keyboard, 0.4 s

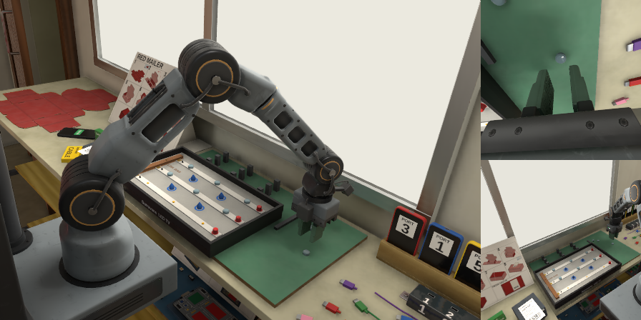R 208 619 824, 0 100 0, 69 0 -72, 24. Base. Camera 698, 3 47 88, 100 -6 0

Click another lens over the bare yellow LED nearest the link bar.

> f6
